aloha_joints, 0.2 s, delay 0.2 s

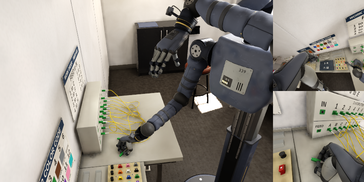R joints 6 13 -16 87 -25 -66 105, 549 -291 898, 42 13 -90, 30 -95 0, 0, tips 17 35 106, 19 56 108, 7 44 68, -10 40 60, -21 40 55. L joints 128 5 -83 94 92 -97 88, 433 -85 1471, 0 0 -100, -100 0 0, 96, tips 15 12 123, 21 -106 124, 4 -106 125, -13 -107 122, -28 -104 102. Torso joints 912. Base. Camera 863 419 1787, -44 -73 -53, -84 54 -5
[2.241, 0.096, -1.454, 1.634, 1.604, -1.689, 1.542, 1.00, 0.015, 0.012, 0.123, 0.021, -0.106, 0.124, 0.004, -0.106, 0.125, -0.013, -0.107, 0.122, -0.028, -0.104, 0.102, 0.099, 0.226, -0.273, 1.512, -0.445, -1.159, 1.832, 0.00, 0.017, 0.035, 0.106, 0.019, 0.056, 0.108, 0.007, 0.044, 0.068, -0.010, 0.040, 0.060, -0.021, 0.040, 0.055, 0.912, 0.000, 0.000, 0.000]

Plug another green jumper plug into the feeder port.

[2.241, 0.095, -1.454, 1.633, 1.603, -1.689, 1.541, 1.00, 0.015, 0.012, 0.123, 0.021, -0.106, 0.124, 0.004, -0.106, 0.125, -0.013, -0.107, 0.122, -0.028, -0.104, 0.102, 0.133, 0.225, -0.292, 1.561, -0.463, -1.313, 1.891, 0.00, 0.020, 0.054, 0.095, 0.023, 0.038, 0.096, 0.007, 0.044, 0.064, -0.010, 0.041, 0.058, -0.021, 0.041, 0.052, 0.912, 0.000, 0.000, 0.000]
